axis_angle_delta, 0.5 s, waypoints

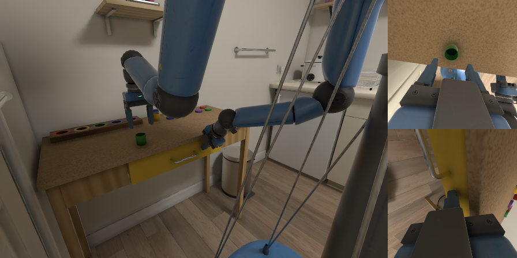R 470 -68 696, 63 -1 -78, 78 2 63, 0. L 536 195 853, 0 0 -100, 0 -100 0, 69. Base. Camera -128 412 1078, 77 -54 -36, -58 -81 -2

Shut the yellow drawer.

right position: 0.7 0.0 0.4; rotation: 0.19 -0.91 -0.36 1.0
left position: 0.0 0.0 0.0
base: 0.0 0.1 0.0
